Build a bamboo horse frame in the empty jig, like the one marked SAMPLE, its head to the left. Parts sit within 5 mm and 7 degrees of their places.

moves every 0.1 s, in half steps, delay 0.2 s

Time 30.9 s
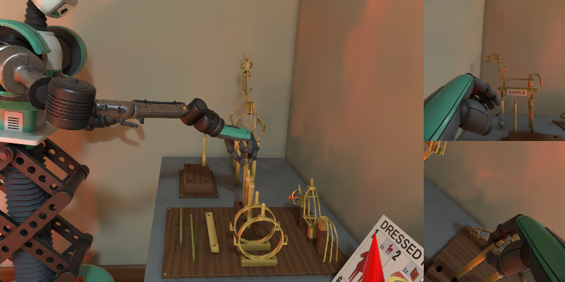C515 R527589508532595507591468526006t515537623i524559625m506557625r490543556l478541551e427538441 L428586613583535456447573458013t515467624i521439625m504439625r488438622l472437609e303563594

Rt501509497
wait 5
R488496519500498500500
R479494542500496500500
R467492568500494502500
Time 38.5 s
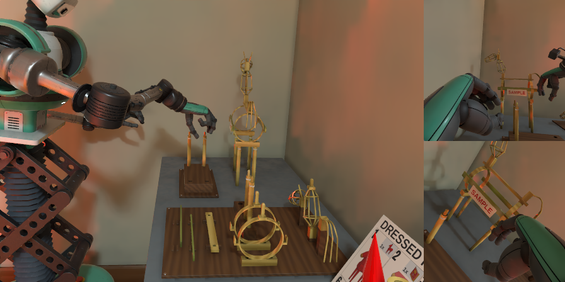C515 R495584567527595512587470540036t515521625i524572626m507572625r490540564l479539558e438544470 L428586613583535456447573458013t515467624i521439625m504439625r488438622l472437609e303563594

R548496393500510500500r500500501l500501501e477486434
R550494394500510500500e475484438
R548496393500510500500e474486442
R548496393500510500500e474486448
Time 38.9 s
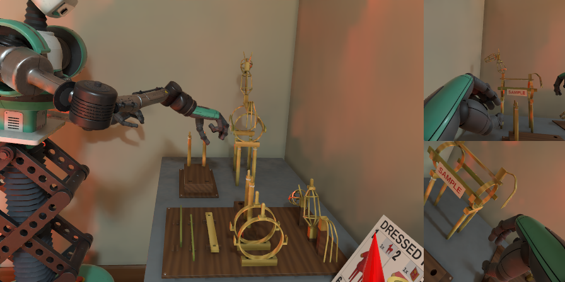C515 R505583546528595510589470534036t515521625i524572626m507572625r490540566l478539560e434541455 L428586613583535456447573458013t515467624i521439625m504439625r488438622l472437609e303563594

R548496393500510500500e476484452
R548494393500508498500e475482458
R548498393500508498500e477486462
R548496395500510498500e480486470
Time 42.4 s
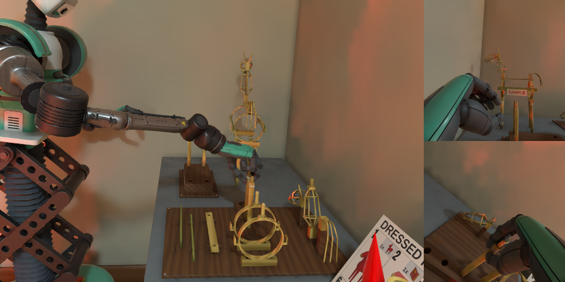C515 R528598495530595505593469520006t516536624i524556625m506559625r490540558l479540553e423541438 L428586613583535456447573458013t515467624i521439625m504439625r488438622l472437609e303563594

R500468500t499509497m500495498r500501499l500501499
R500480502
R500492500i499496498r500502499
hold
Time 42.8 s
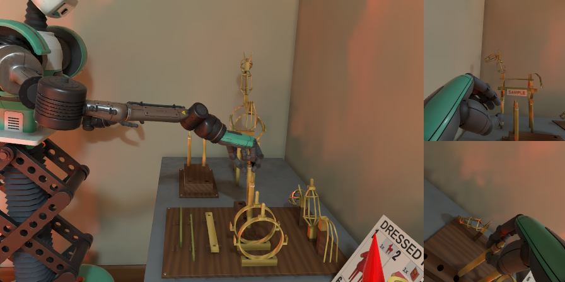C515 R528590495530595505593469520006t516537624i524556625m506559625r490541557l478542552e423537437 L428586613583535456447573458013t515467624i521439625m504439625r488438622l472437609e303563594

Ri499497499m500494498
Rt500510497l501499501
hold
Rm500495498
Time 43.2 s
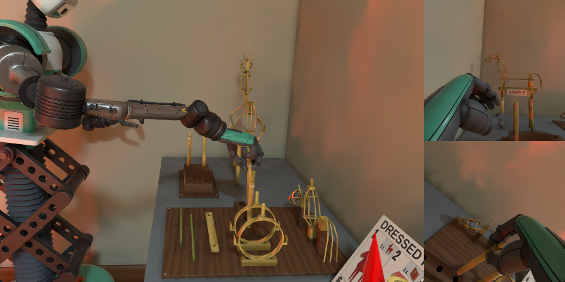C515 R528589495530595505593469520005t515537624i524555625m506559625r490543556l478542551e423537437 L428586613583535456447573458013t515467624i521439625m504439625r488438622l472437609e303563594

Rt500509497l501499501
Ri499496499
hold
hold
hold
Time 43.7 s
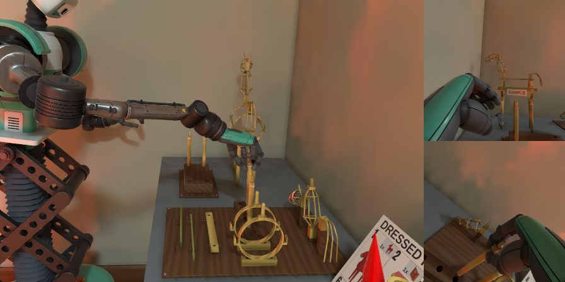C515 R528590495530595505593469520005t515537624i524555625m506559625r490543556l479541552e423537437 L428586613583535456447573458013t515467624i521439625m504439625r488438622l472437609e303563594

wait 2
R490496519
R481494543500498502500
R471492568
R466492582498496502500
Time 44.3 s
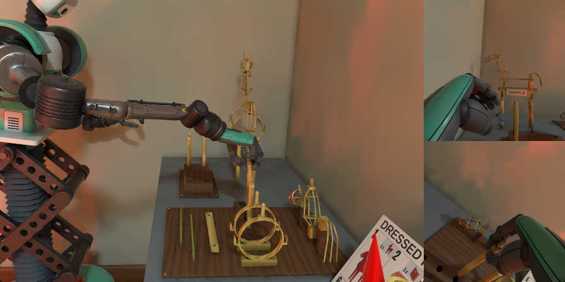C515 R528589496530595505593469520005t515537624i524555625m506559625r490543556l479540552e424537437 L428586613583535456447573458013t515467624i521439625m504439625r488438622l472437609e303563594

R460490595500496502500e520504528
R458490599500496504500e523502534
R456488601500496504500e525506538
R454490603500496504500e527510544
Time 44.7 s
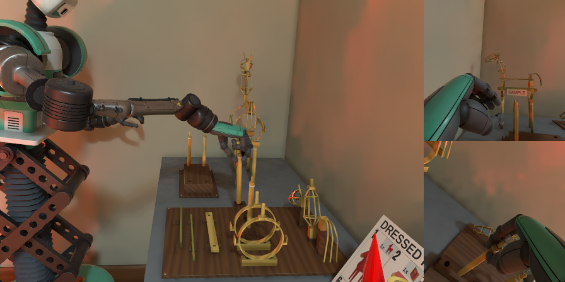C515 R521588512529596506593471522005t515537624i524555625m506559625r490543556l479540552e426538441 L428586613583535456447573458013t515467624i521439625m504439625r488438622l472437609e303563594

R456490601500496502500e528508548
R458488601500496502500
R456488601500496504500
R456488601500496504500
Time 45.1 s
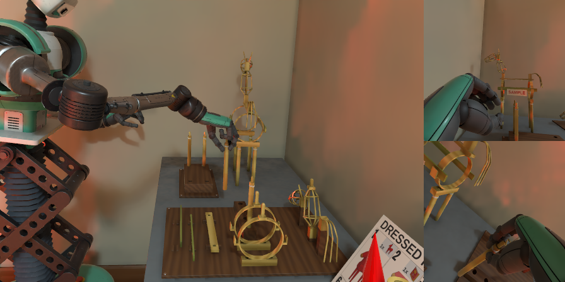C515 R512585533527596506593473525005t515537624i524555625m506559625r490543556l479540552e432540450 L428586613583535456447573458013t515467624i521439625m504439625r488438622l472437609e303563594

R458492595e523504564
R463498585500496502500
R473512560
R485530533
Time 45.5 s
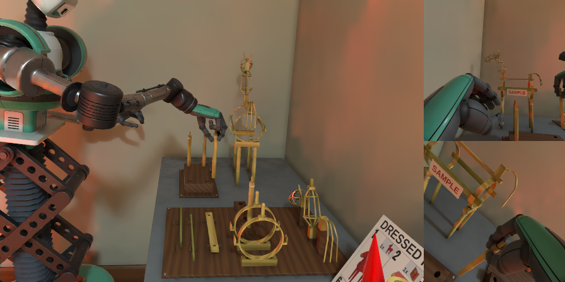C515 R503583553525597507593475527005t515537624i524555625m506559625r490543556l479540552e437542462 L428586613583535456447573458013t515467624i521439625m504439625r488438622l472437609e303563594

R495530512
R498518504
R500508500
R500506500
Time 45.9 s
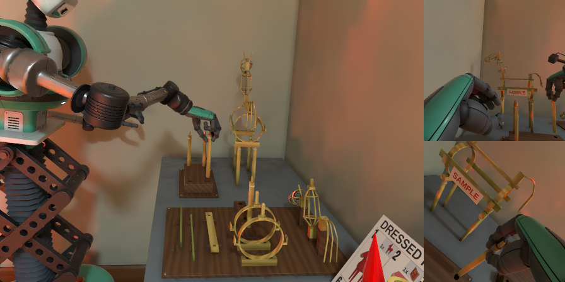C515 R499588562524597507593475528005t515537624i524555625m506559625r490543556l479540552e438544469 L428586613583535456447573458013t515467624i521439625m504439625r488438622l472437609e303563594

hold
hold
hold
R496504498
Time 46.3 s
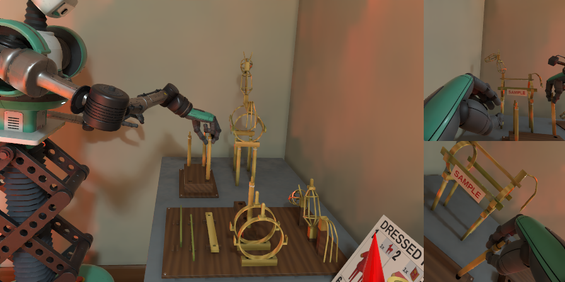C515 R499589562524597507593475528005t515537624i524555625m506559625r490543556l479540552e438545469 L428586613583535456447573458013t515467624i521439625m504439625r488438622l472437609e303563594

R494506496
R494506496
R498502498
hold
hold
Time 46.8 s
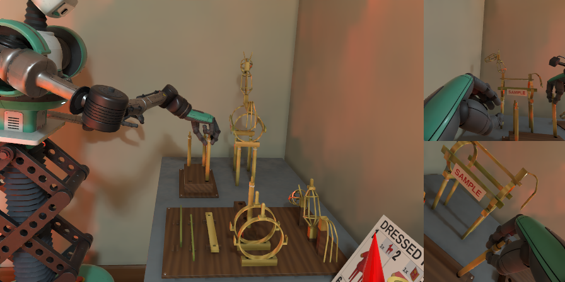C515 R498590561524597507593475528005t515537624i524555625m506559625r490543556l479540552e437545468 L428586613583535456447573458013t515467624i521439625m504439625r488438622l472437609e303563594

R500500502
R500502502500498502500
R500506500
R500508498
R500510500
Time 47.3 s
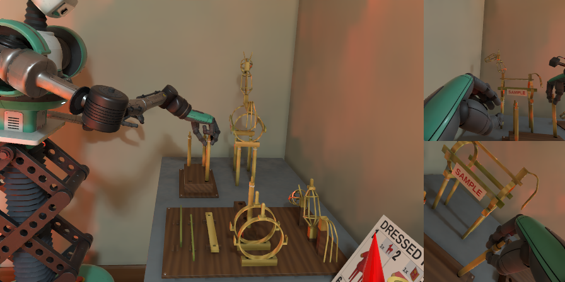C515 R498590561523597507593476529005t515537624i524555625m506559625r490543556l479540552e437545469 L428586613583535456447573458013t515467624i521439625m504439625r488438622l472437609e303563594

R500510500
hold
R500502500
hold
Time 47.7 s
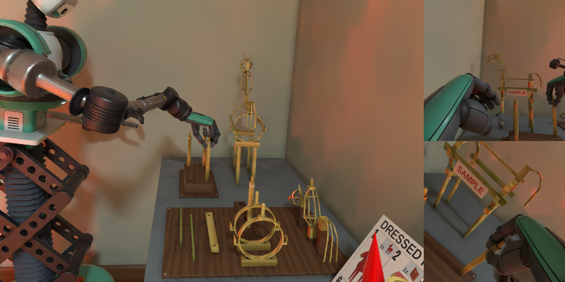C515 R498592561523597507593476529005t515537624i524555625m506559625r490543556l479540552e437546469 L428586613583535456447573458013t515467624i521439625m504439625r488438622l472437609e303563594

hold
R500510500
R500520500
R500526500e500504504
R500524500
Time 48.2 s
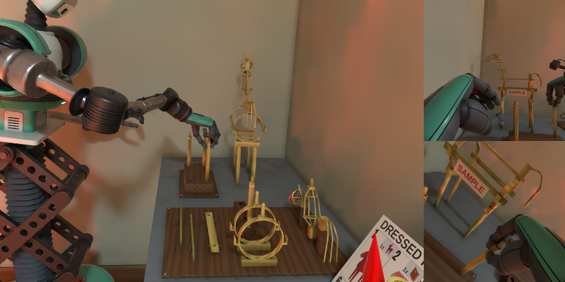C515 R499593561523597507593476529005t515537624i524555625m506559625r490543556l479540552e437547469 L428586613583535456447573458013t515467624i521439625m504439625r488438622l472437609e303563594

R500520498
R498516498
R500508498
hold
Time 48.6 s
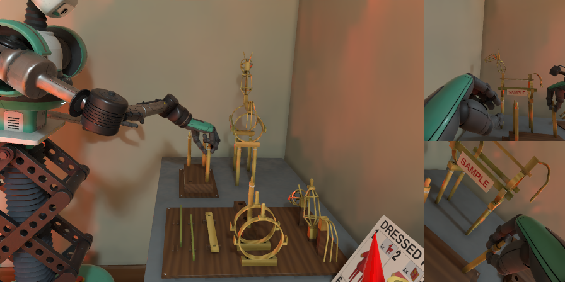C515 R498598561523597507593476529005t515537624i524555625m506559625r490543556l479540552e437548469 L428586613583535456447573458013t515467624i521439625m504439625r488438622l472437609e303563594

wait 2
Rt500505498i500498499m500497499
R500498500t500499500i500499500m500499500
Ri500501500m500501500
R500494500t500499500i500502500m500502500
R500478500t500499500i500503500m500503500
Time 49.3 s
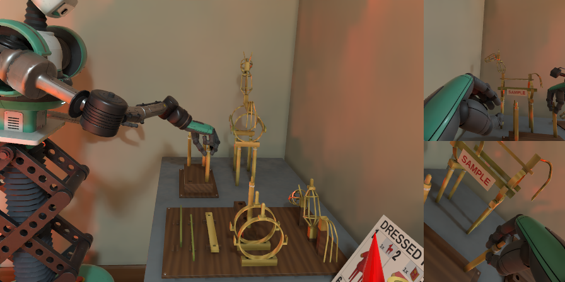C515 R498599561523597507593476529006t515536624i524555625m506559625r490543556l479540552e436548469 L428586613583535456447573458013t515467624i521439625m504439625r488438622l472437609e303563594

R502458494t500498500i500504500m500503500
R508440479500502500500t500491500i500511500m500508500r500498503l500499502
R515434457t500488500i500514500m500511500r500497504l500499504
R528448430500504498500m500508500r500498506l500499503e496468448
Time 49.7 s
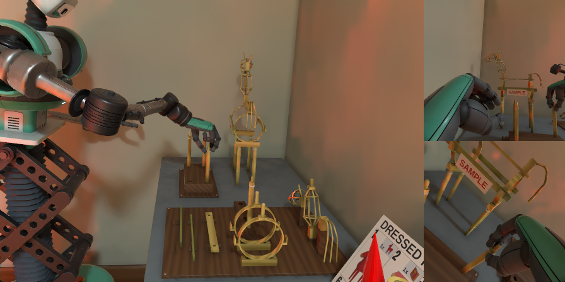C515 R499595561523597507593476529011t515534624i524558625m506563625r490543556l479540552e437547468 L428586613583535456447573458013t515467624i521439625m504439625r488438622l472437609e303563594

R535470410500506498500e487474437
R538488401500506498500t500498500l500500502e479482434
R540492399500506498500r500500502e475486438
R540494399r500500502e472486442
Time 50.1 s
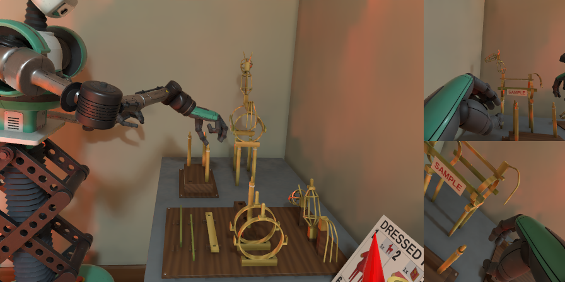C515 R504585548524597506593475526034t515523624i524572625m506573625r490540562l479539556e436541458 L428586613583535456447573458013t515467624i521439625m504439625r488438622l472437609e303563594

R540494399500504498500r500500502l500500502e472486446
R538496397500506498500r500500502e472486450
R540496397500506498500e471486456
R540494397500506498500l501500501e473486460
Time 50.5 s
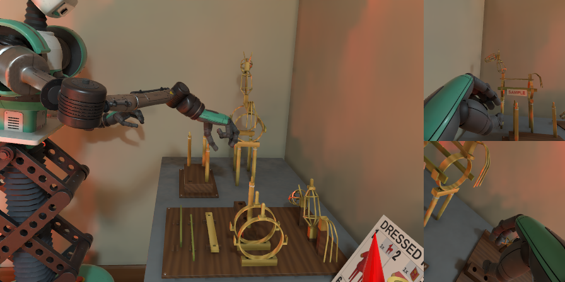C515 R512584527526596506594474523035t515522624i524572625m506573625r490540564l478539558e430538446 L428586613583535456447573458013t515467624i521439625m504439625r488438622l472437609e303563594

R540494399500506498500e475486464
R538498399498506498500e478488470
R538498401500506498500e480488474
R535512408500506498500e483494481
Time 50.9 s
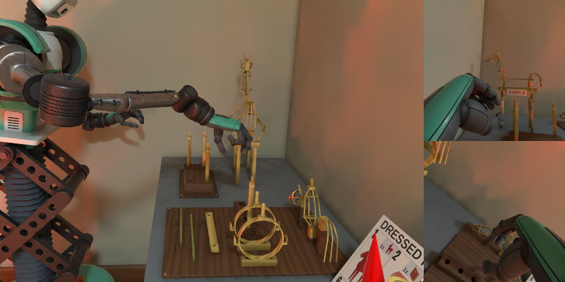C515 R520583506527596505594473519035t515522624i524572625m506573625r490540566l479539559e424536438 L428586613583535456447573458013t515467624i521439625m504439625r488438622l472437609e303563594

R530532420500504498500
R522552444500502498500
R515562463500502498500
R507562483
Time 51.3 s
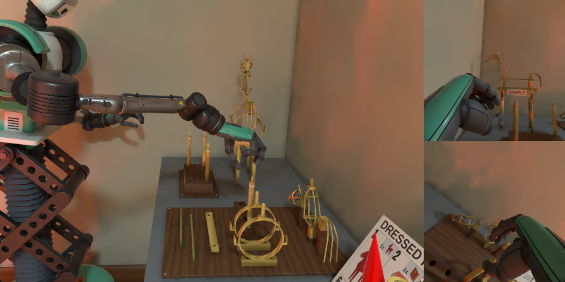C515 R528586488528596504595472516035t515522624i524572625m506573625r490540566l479539560e421534434 L428586613583535456447573458013t515467624i521439625m504439625r488438622l472437609e303563594

R503552492
R500532498
hold
R500500500
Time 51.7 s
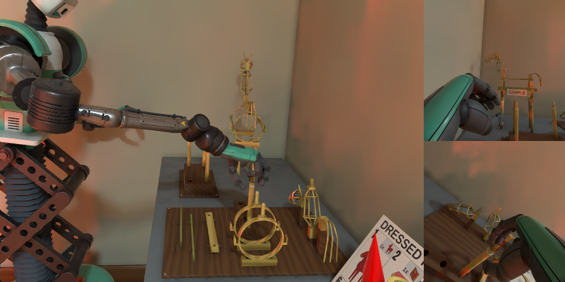C515 R530598482529596503595471515035t515522624i524572625m506573625r490540566l479539560e421539435 L428586613583535456447573458013t515467624i521439625m504439625r488438622l472437609e303563594

hold
Rt500502500i500498500m500497500
R500500502t500507500i500492500m500491500
R500500502498502500500t500511500i500488500m500488500
Rt500510501i500488500m500488500
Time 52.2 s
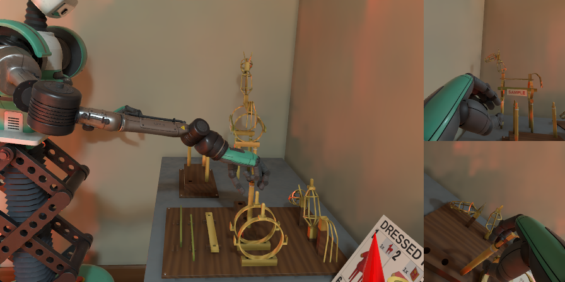C515 R530600482529596503594471515035t515522624i524572625m506572625r490540566l479539560e421540435 L428586613583535456447573458013t515467624i521439625m504439625r488438622l472437609e303563594

Rt500508501i500495500m500494500
R500500500t500503500i500496500m500497500
Rt500502499m500498499
Rt500505498i499496499m500495498r500500499l500500499
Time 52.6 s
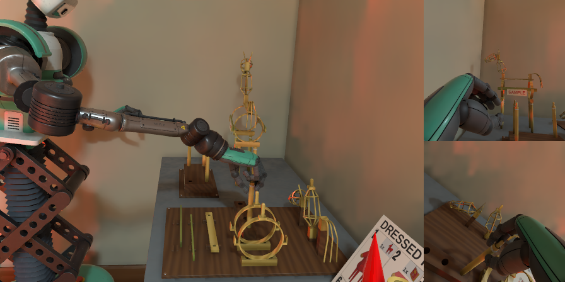C515 R530600483529596502595471514010t515533625i524559625m506559626r490540566l479539560e421540436 L428586613583535456447573458013t515467624i521439625m504439625r488438622l472437609e303563594

Rt501510496i499495498m500494497r500500497l500500497
Rt501511497i499495498
Ri499495498m500495498r500500497l501500497
Rr500500497
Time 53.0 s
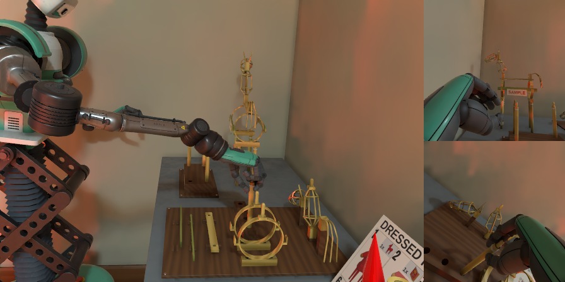C515 R530600483529596502595471515007t515535624i524557625m506557625r490540565l479539558e421540436 L428586613583535456447573458013t515467624i521439625m504439625r488438622l472437609e303563594

Ri499494498l501501498
Ri499495498r500500497l500500498
R500496500
R500486500t500508498i499496499m499496499r499500497l500500498
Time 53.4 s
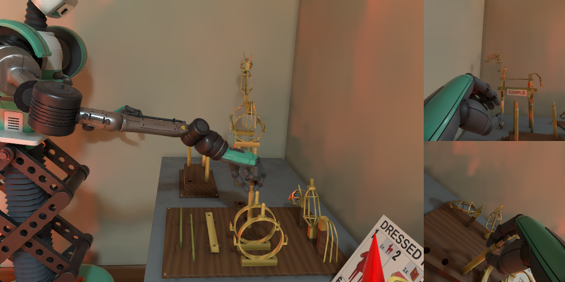C515 R530600483529596502595471515006t515536624i524557625m507556625r491540561l479540555e421540436 L428586613583535456447573458013t515467624i521439625m504439625r488438622l472437609e303563594

R500474502t500507498l500501498
R500466502r500501498
R500462502t500505498i499496499m500497499l500501499
R500462500t500504499i499497499m500498499r500502500l500501500
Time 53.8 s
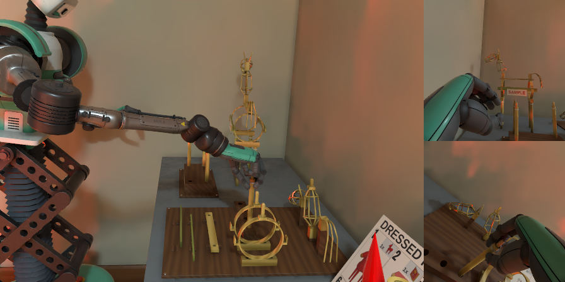C515 R530597483529596502595471515006t515536624i524558625m506556625r490540558l479540552e421539435 L428586613583535456447573458013t515467624i521439625m504439625r488438622l472437609e303563594

R498468500t500502499m501499499r499501501l500500501e498482494
R500480500i499498499r499501502l500500502e500486496
R500492500r500500502
Rt500507498i500497499
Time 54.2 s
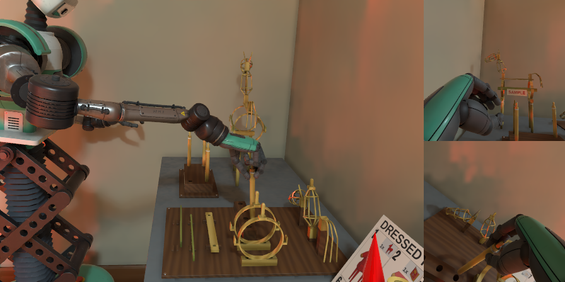C515 R530590483529596502594471515007t515534624i524557625m506556625r490542558l478541552e421536434 L428586613583535456447573458013t515467624i521439625m504439625r488438622l472437609e303563594

Rt501510497i499495499m499497499r500500499l501500500
Rt501511497m499496498l501499500
Rt501509497i499495498
Rl501499500
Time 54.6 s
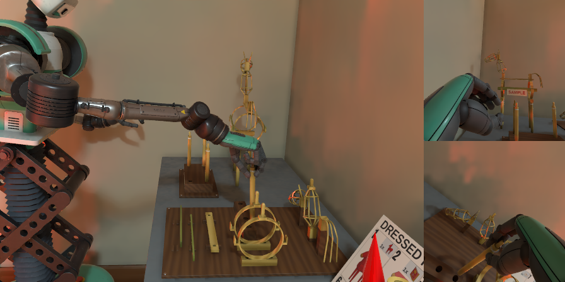C515 R530589483529596502595471515006t515535624i524557626m506556625r490542559l479541554e421535434 L428586613583535456447573458013t515467624i521439625m504439625r488438622l472437609e303563594

Rm500497499l501499500
hold
Rm500498499
hold
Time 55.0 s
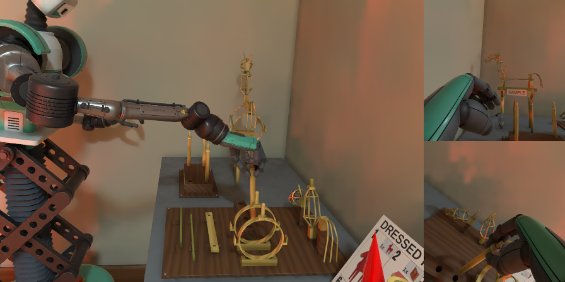C515 R530589483529596502595471515005t515536624i524557625m506556625r490542558l479539553e421535434 L428586613583535456447573458013t515467624i521439625m504439625r488438622l472437609e303563594

hold
hold
hold
R488498519
R475496542500498500500
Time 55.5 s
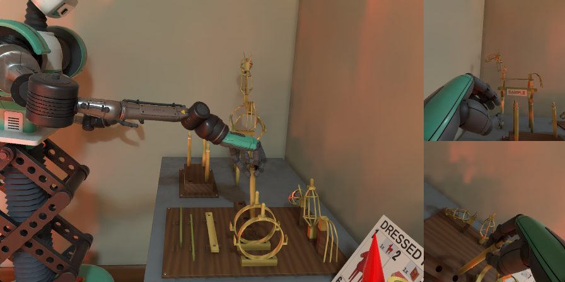C515 R530589483529596502595471515005t515536624i524557625m506556625r490542558l479539553e421535434 L428586613583535456447573458013t515467624i521439625m504439625r488438622l472437609e303563594

R461494567500496502500
R451492582
R444492594500498502500
R442494600500496502500e515506517
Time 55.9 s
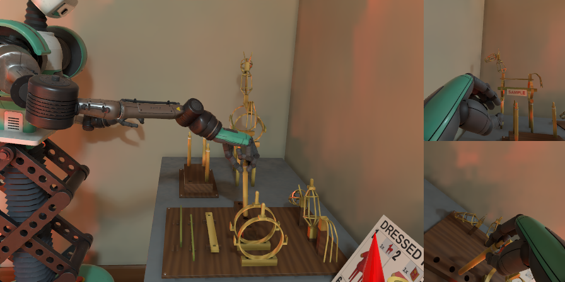C515 R524589492528596503595471516005t515536624i524557625m506556625r490542558l479539553e421536434 L428586613583535456447573458013t515467624i521439625m504439625r488438622l472437609e303563594

R440492600500496504500
R440492600500496504500
R440492600500496504500
R442494600
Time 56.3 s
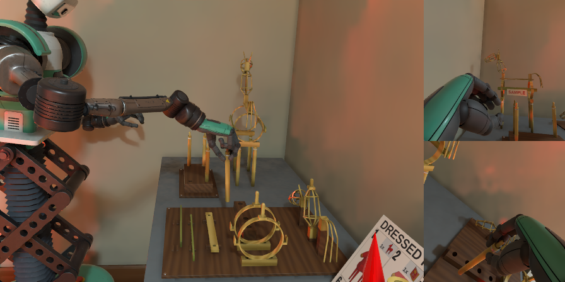C515 R512587512527596503595473518005t515536624i524557625m506556625r490542558l479539553e423538437 L428586613583535456447573458013t515467624i521439625m504439625r488438622l472437609e303563594

R442492600500496502500e530510549
R440492602500496504500e532508555
R440492600500496504500e531510561
R440494600500496504500e529514566
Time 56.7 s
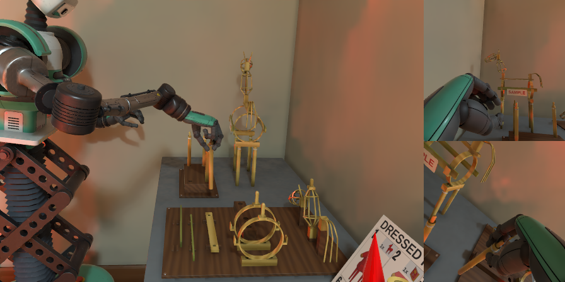C515 R500585533526597504594474520005t515536624i524557625m506556625r490542558l479539553e428541445 L428586613583535456447573458013t515467624i521439625m504439625r488438622l472437609e303563594

R444494594e527514568
R449498586500498502500e523512568
R461516563500498502500
R479530536
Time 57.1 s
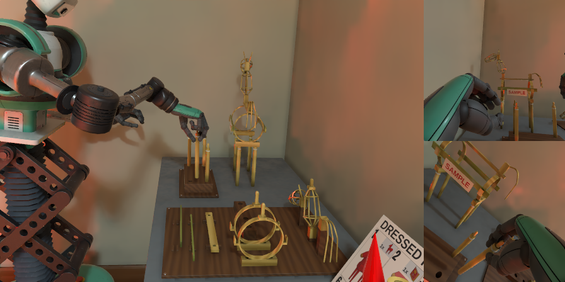C515 R488584553524597504595476522005t515536624i524557625m506556625r490542558l479539553e434544458 L428586613583535456447573458013t515467624i521439625m504439625r488438622l472437609e303563594

R491530513
R498520502
R500510498
R500506498
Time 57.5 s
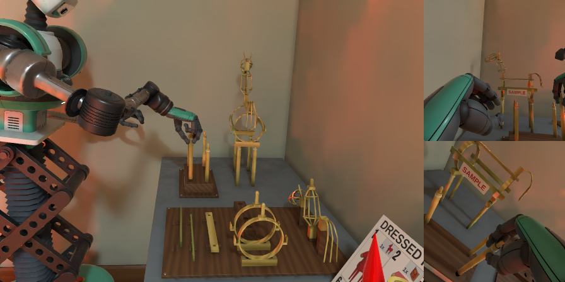C515 R483589559523597504595477523005t515536624i524557625m506556625r490542558l479539553e436547466 L428586613583535456447573458013t515467624i521439625m504439625r488438622l472437609e303563594

R500502500
hold
hold
hold
R498502502500498500500
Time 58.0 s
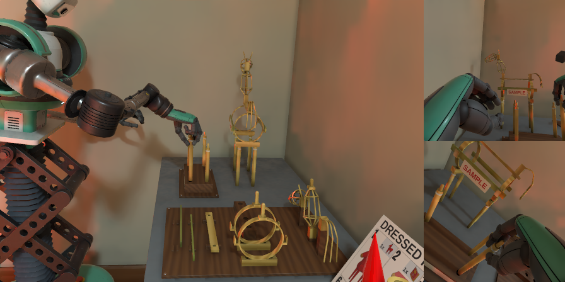C515 R483590559523597505595477523005t515536624i524557625m506556625r490542558l479539553e436548466 L428586613583535456447573458013t515467624i521439625m504439625r488438622l472437609e303563594

R498504502
R498508500
R500510500
R500510500
R500506500
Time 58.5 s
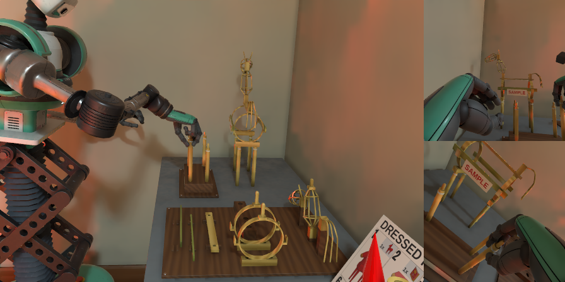C515 R483591560523597505594477524005t515536624i524557625m506556625r490542558l479539553e435548466 L428586613583535456447573458013t515467624i521439625m504439625r488438622l472437609e303563594

hold
hold
hold
R500510500
R500520500
